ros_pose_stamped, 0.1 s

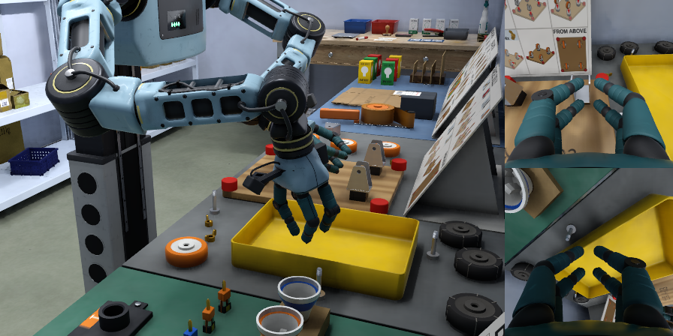R 521 -349 945, 14 19 -97, -82 57 -1, 13, tips 18 -14 131, 19 15 131, -19 14 131, -19 -14 131. L 489 -25 949, 89 -1 -45, -3 -100 -3, 13, tips 19 15 131, 19 -14 131, -19 -15 131, -19 15 131. Base. Camera 730 -1091 1316, -36 87 -34, 93 38 -1
right_pose: {position: {x: 0.5208, y: -0.3494, z: 0.9451}, orientation: {x: -0.458, y: 0.881, z: 0.052, w: 0.106}}
right_gripper: {position: 0.0125}
right_thumb: {thumb_x: 0.0183, thumb_y: -0.0142, thumb_z: 0.1310}
right_index: {index_x: 0.0186, index_y: 0.0145, index_z: 0.1311}
right_middle: {middle_x: -0.0186, middle_y: 0.0136, middle_z: 0.1308}
right_ring: {ring_x: -0.0186, ring_y: -0.0136, ring_z: 0.1309}
left_pose: {position: {x: 0.4889, y: -0.0245, z: 0.9487}, orientation: {x: -0.851, y: 0.019, z: -0.525, w: 0.005}}
left_gripper: {position: 0.0129}
left_thumb: {thumb_x: 0.0188, thumb_y: 0.0147, thumb_z: 0.1308}
left_index: {index_x: 0.0186, index_y: -0.0144, index_z: 0.1309}
left_middle: {middle_x: -0.0186, middle_y: -0.0147, middle_z: 0.1310}
left_ring: {ring_x: -0.0186, ring_y: 0.0152, ring_z: 0.1310}
base: {forward: 0.0000, left: 0.0000, turn_left: 0.000}

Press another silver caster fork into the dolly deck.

right_pose: {position: {x: 0.5226, y: -0.3485, z: 0.9444}, orientation: {x: -0.458, y: 0.881, z: 0.052, w: 0.105}}
right_thumb: {thumb_x: 0.0182, thumb_y: -0.0149, thumb_z: 0.1309}
right_index: {index_x: 0.0186, index_y: 0.0147, index_z: 0.1311}
right_middle: {middle_x: -0.0186, middle_y: 0.0140, middle_z: 0.1310}
right_ring: {ring_x: -0.0186, ring_y: -0.0145, ring_z: 0.1310}
left_pose: {position: {x: 0.4906, y: -0.0236, z: 0.9478}, orientation: {x: -0.851, y: 0.019, z: -0.525, w: 0.006}}
left_gripper: {position: 0.0132}
left_thumb: {thumb_x: 0.0188, thumb_y: 0.0140, thumb_z: 0.1303}
left_index: {index_x: 0.0186, index_y: -0.0140, index_z: 0.1304}
left_middle: {middle_x: -0.0186, middle_y: -0.0149, middle_z: 0.1310}
left_ring: {ring_x: -0.0186, ring_y: 0.0153, ring_z: 0.1310}
base: {forward: -0.0132, left: -0.0056, turn_left: 0.022}
